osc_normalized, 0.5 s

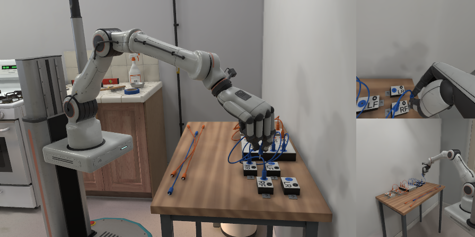R 866 -55 1007, 14 13 -98, 96 -27 10, 0, tips 21 53 176, 23 80 178, 9 64 89, -14 61 79, -32 60 72. Base. Camera 1088 -894 1347, -49 83 -28, 87 50 -6

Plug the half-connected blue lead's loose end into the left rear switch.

[0.377, 0.228, -0.234, 0.516, -0.040, -0.139, 1.00, 0.000, 0.000, 0.000, 0.000, 0.000, 0.000, 0.000, 0.000, 0.000, 0.000, 0.000, 0.000, 0.000, 0.000, 0.000, 0.000, 0.000, 0.000]
